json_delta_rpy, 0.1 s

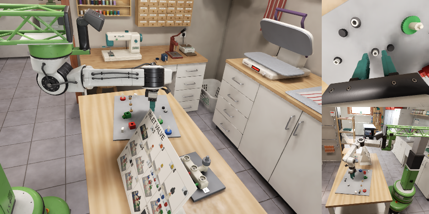R 791 218 50, 0 0 -100, -35 -94 0, 32. Base. Camera 466 -865 769, 28 80 -53, 95 -29 7

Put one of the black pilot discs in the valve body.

{"arm": {"position": {"x": -0.1, "y": 0.2, "z": -5.8}}}
